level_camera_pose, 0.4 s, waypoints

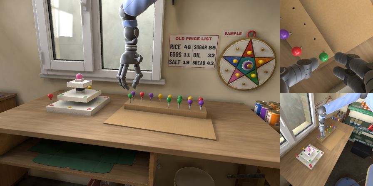R -47 208 912, -2 100 -2, -79 -2 -61, 28, tips 0 -26 177, 15 25 178, -15 24 178. Base. Camera 1196, 1 26 96, 100 -2 0
R488552478498600498421498439028t500500500i500500500m500500500 B500500500

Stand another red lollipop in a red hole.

R505556488500600499430499428028
